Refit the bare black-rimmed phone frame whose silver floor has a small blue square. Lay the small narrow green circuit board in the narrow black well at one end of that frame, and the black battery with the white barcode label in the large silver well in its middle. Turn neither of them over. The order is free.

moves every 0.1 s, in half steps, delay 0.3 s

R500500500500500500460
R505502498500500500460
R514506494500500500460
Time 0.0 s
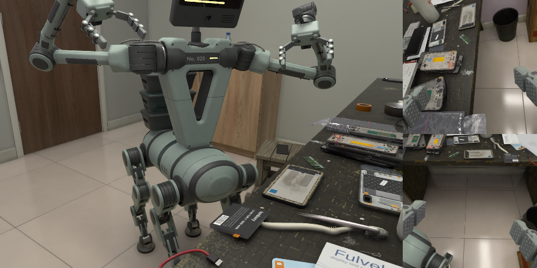C519 R450511460566561457436518425116e362529530 L577525481486563424407518533116e628546572

R533512486
R550520479500502500460
R568526471499504502460
R581530467499504502460
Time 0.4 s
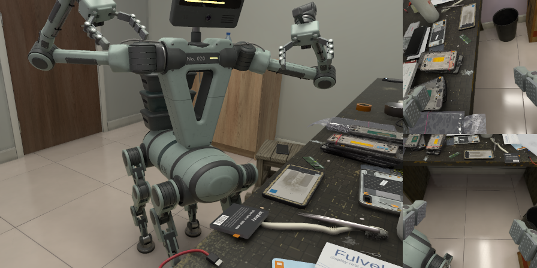C519 R451512459566561457436518425115e361529529 L577525481486563424407518533116e628546572

R587530460500502500460
R588526454500502500469e521474373
R582524458500504500500e535494358
R573524465500504500500e546520359
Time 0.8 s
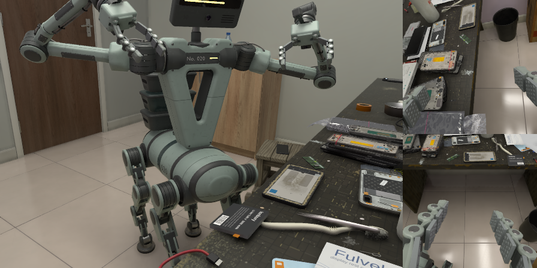C519 R468518452564562456434517427058e362521518 L577525481486563424407519533116e628546572

R568524471500504500500e564552351
R569528473502508501500e589574343
R572534475501510503500e607570355
R577536475501510503500
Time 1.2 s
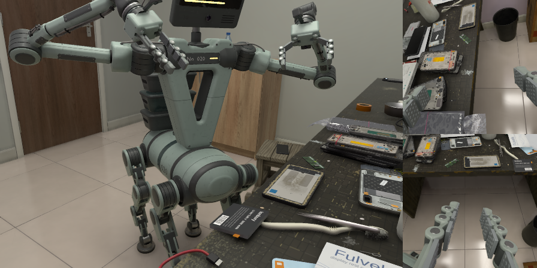C519 R485524444563564455432517429034e369520488 L577525481486563424407519533116e628546572

R583534472500512504500e623536398
R588536468501516507500e630522411
R590536464502518508500
R586534462503520506500
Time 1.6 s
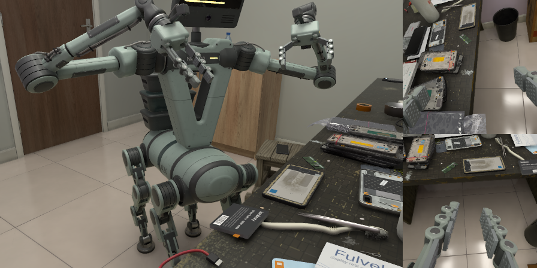C519 R499530439559565452428517433034e390534457 L577526481486563424407519533116e628546572

R586534462504524509500
R586536462503526511500
R589536461503526511500e613484476
R586536462504526509500e601466486
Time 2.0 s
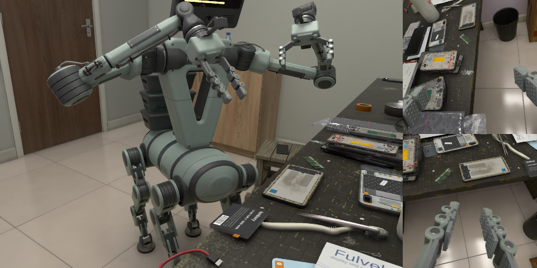C519 R521539430547570446417514445034e419538440 L577525481486563424407519533116e628546572

R586534462503528511500e600450492
R586536462503528511500e600460499
R584540461504526509500e596464506
R576544464505522507500e588476513 Le500500500
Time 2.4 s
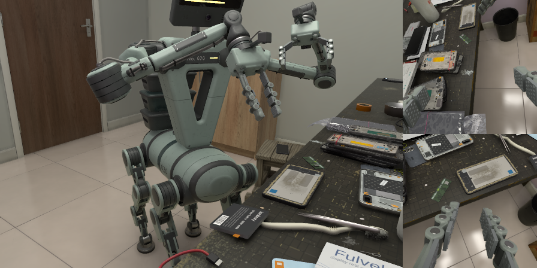C519 R540547422530575441407508463034e444535435 L577525481486563424407519533116e628546572

R562540470502516505500
R546536477501510503500
R529524484502506501500
R514514491
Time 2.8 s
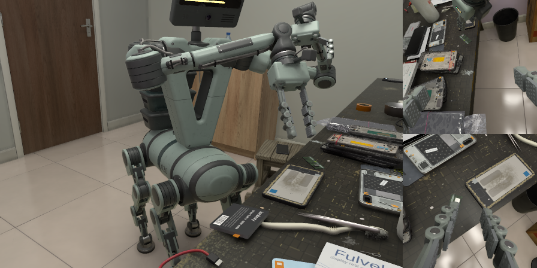C519 R557554415514579440402502480034e467527436 L577525481486563424407519533116e628546572

R503508495
hold
R499500497
hold
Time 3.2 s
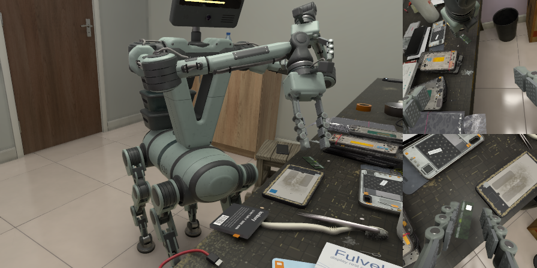C519 R564560412509580440401500485034e476528439 L577525481486563424407518533116e628546572

R500504500500502500500
R502512501
R504524500
R504532500
R503530499
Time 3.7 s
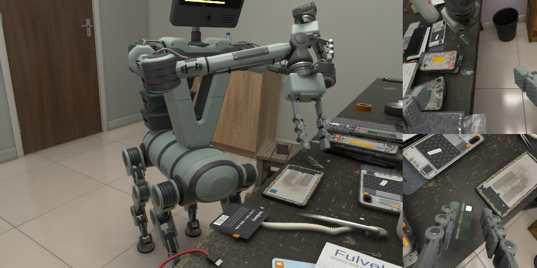C519 R564561412509579440401500486034e476529439 L577525481486563424407518533116e628546572

R502520501
R500512500
hold
hold
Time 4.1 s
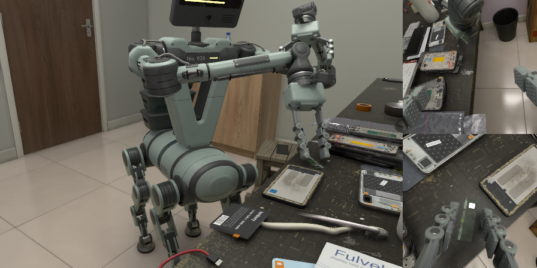C519 R565567411509579440401500486034e476532439 L577526481486563424407518533116e628546572

R500504500500500500484
hold
hold
hold
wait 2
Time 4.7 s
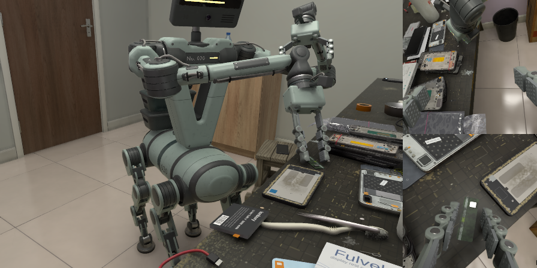C519 R565568412509579439401500486034e476532439 L577525481486563424407519533116e628546572

R500502500
R500494500500500500496
R500482500
R496468498500490500500
R493466496500480500500
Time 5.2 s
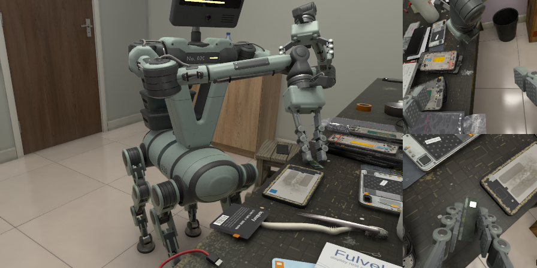C519 R565568412509579439401500486022e476532439 L577525481486563424407519533116e628546572

R489476494500470500500
R488490493500466500500
R488500493500464500500
R488502493500464500500
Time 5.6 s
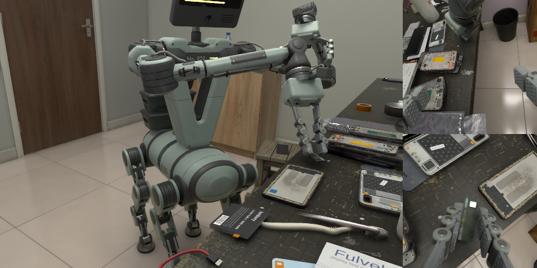C519 R564563411512579440402500481022e473530438 L577525481486563424407518533116e628546572

R488500493502464501500
R488500493502464501500
R488502493500464500500
R487504495500464500500
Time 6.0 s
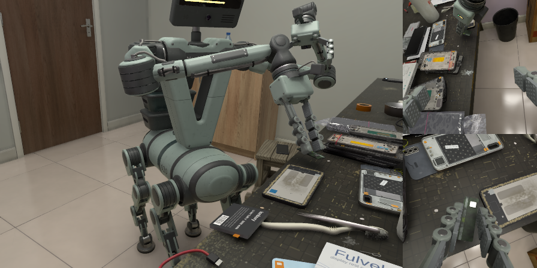C519 R562561410527579445410500456022e461531435 L577525481485563424407518533116e628546572

R485502494500464500500
R486502492500464500500
R489502494500470500500
R493502496500478500500
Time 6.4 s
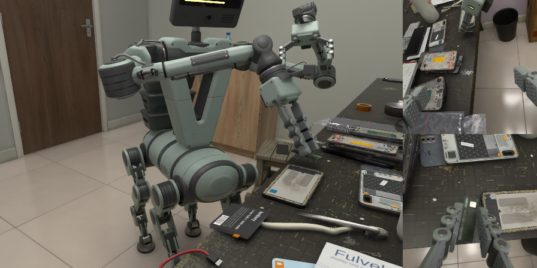C519 R559562409542579456428500431022e450533435 L577525481485563424407518533116e628546572

R496500498500488500500
hold
hold
R498502490
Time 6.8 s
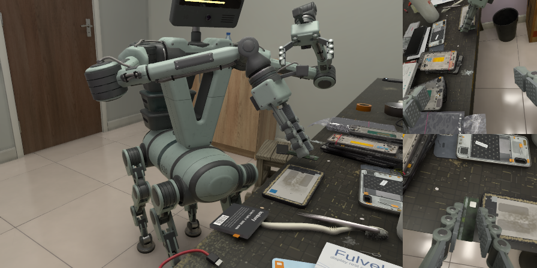C519 R556562408550579466444500417022e443534435 L577525481485563424407518533116e628546572

R497504480
R496506466
R495506459500502500500
R496510466
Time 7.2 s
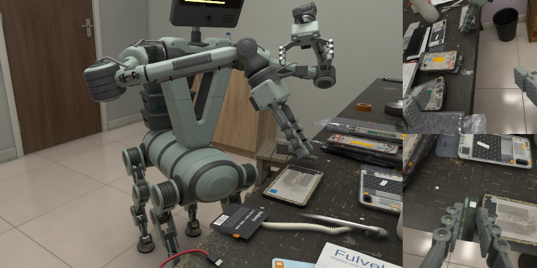C519 R556562407552579467447500415022e442534435 L577525481486563424407518533116e628546572

R498514478
R498514490
R499510497
hold
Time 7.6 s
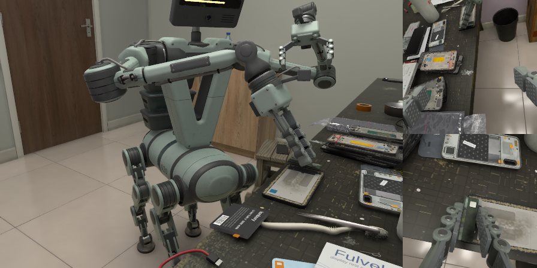C519 R555564399551579467446500416022e442535435 L577525481486563424407518533116e628546572

hold
hold
R500500500500500500510
R500500500500500500506
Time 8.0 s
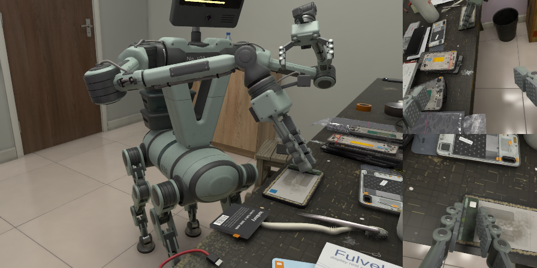C519 R555566398551579467446500416022e442536435 L577525481486563424407518533116e628546572

hold
hold
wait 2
R502496501
R502486501
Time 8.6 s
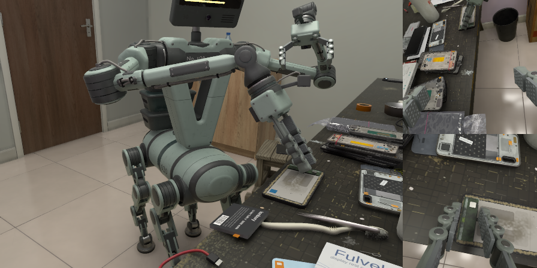C519 R555566398551579467446500416028e442536435 L577525481486563424407518533116e628546572

R500470500
R496450498
R483450482500500500540
R460466456499500497540
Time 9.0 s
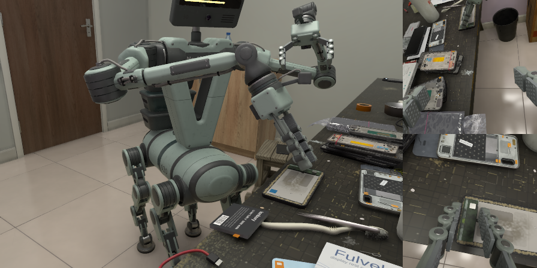C519 R555565398551579467446500416028e442536435 L577526481486563424407518533116e628546572

R442486435499500497540
R438494430497500496540
R436498429497502496540 L500500500
R434502428497502496540
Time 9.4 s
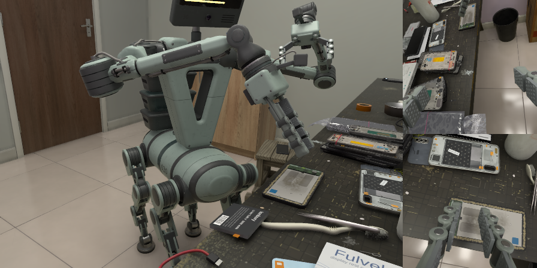C519 R549555391552579467446500416028e440532435 L577525481486563424407518533116e628546572

R434500428497502496540
R436500429497502496500e472496505
R436504429497500496500
R436512429
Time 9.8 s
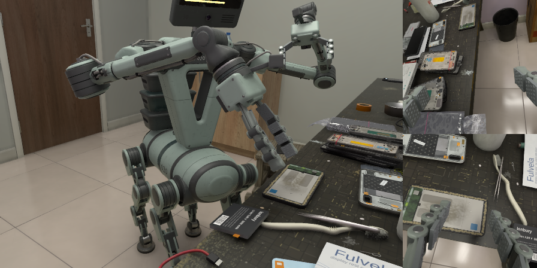C519 R536555377554577465446500416060e432533436 L577525481486563424407518533116e628546572

R444522438496502498500
R456528451497502496500
R467528464
R478522477
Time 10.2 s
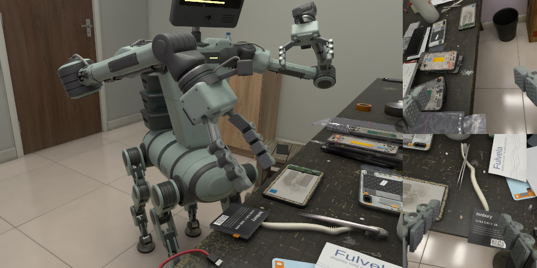C519 R521556360556575464446500416086e426533437 L577525481486563424407518533116e628546572

R490514490
hold
hold
hold
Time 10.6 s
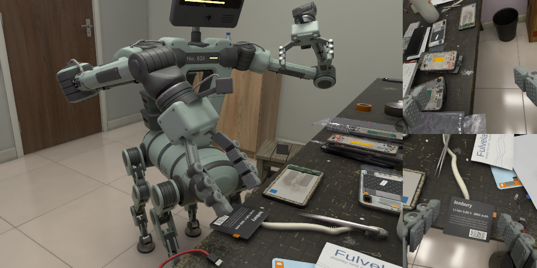C519 R514561353557574463445501416086e425536438 L577525481486563424407518533116e628546572

hold
R504506497497502501500
R507512495
R508520493499502502500
R506524494498502504500
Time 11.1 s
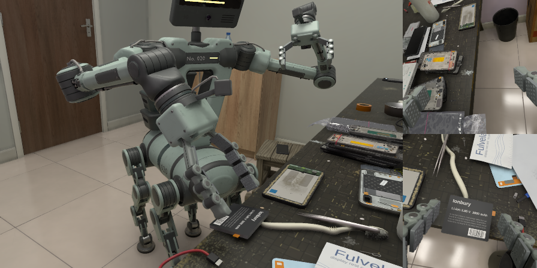C519 R514562353557574463445500417086e425536438 L577525481486563424407518533116e628546572

R502522496
R500514500
R500506500
hold
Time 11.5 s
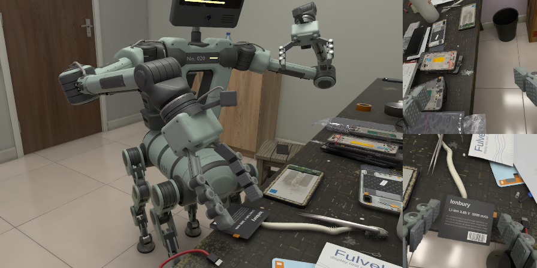C519 R515566352554574461444498417086e426537438 L577525481486563424407518533116e628546572

hold
R500500500500500500485
hold
hold
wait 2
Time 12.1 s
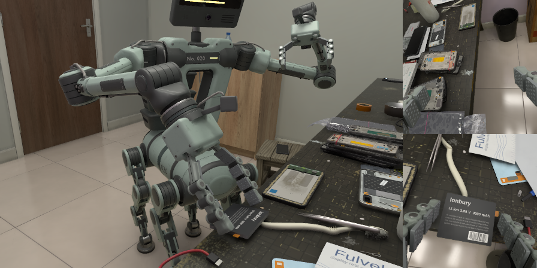C519 R515568351554574461444498418086e426538438 L577525481486563424407518533116e628546572

hold
R500494500500500500494
R500486500
R502470501
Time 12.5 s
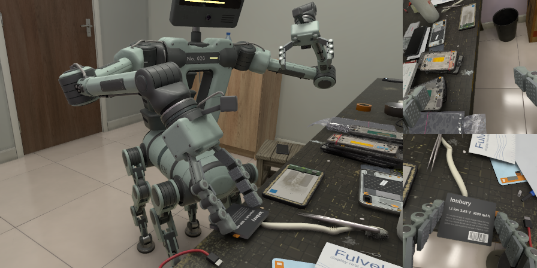C519 R515568351554574461444498418076e426538438 L577525481486563424407518533116e628546572

R506454506
R518452521502500501500
R536466542504500505500
R555486559505498507500
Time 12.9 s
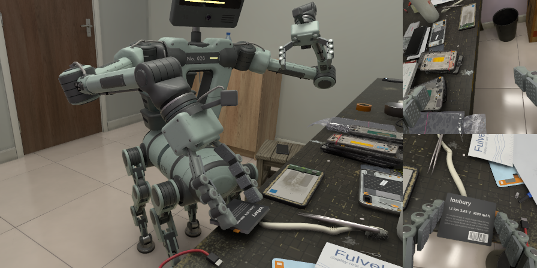C519 R515566351554574461444498418076e426537438 L577526481486563424407518533116e628546572

R562498567507498508500
R562504570508496506500
R564508571508496506500
R558516565506498506500
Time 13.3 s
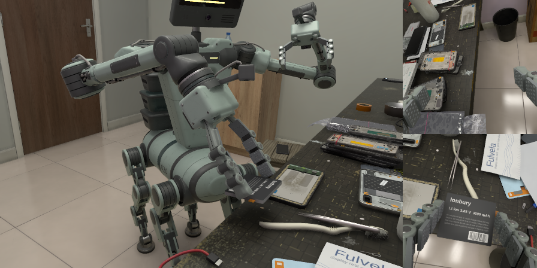C519 R523557360552576462444498417076e429533437 L577525481486563424407518533116e628546572

R548522555506498506500
R534522539504498505500
R522516523
R511510513502498501500
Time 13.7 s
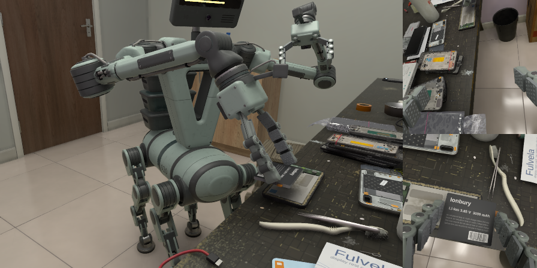C519 R537559375549581467445499416076e435533436 L577525481486563424407518533116e628546572

hold
hold
hold
R504500505
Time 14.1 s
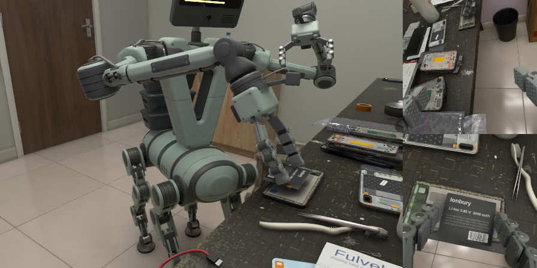C519 R542563381547583469446499416076e439534435 L577525481486563424407518533116e628546572

R513502509
R525504518
R529508522
R523512517
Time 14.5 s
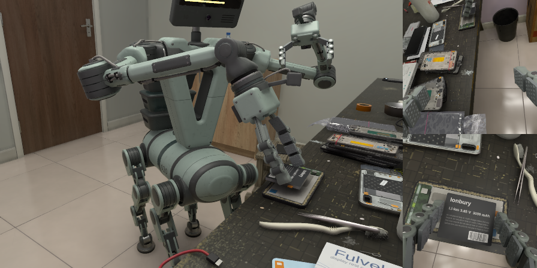C519 R543563382547583470447500415076e439534435 L577525481486563424407518533116e628546572

R513514509
R505512503
R502508501
hold
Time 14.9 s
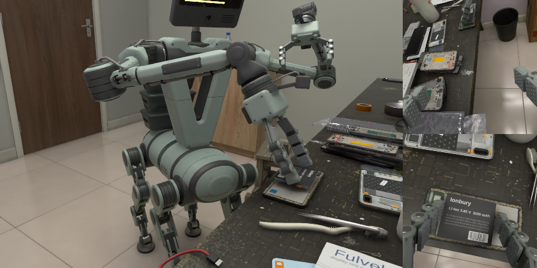C519 R548565385547583470447499415076e442534435 L577525481486563424407518533116e628546572

hold
hold
R500500500500500500510
R500500500500500500506
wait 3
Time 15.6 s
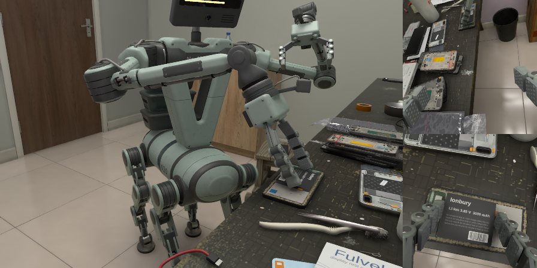C519 R548567386547583470447500415076e442535435 L577525481486563424407518533116e628546572

hold
hold
hold
R500494500
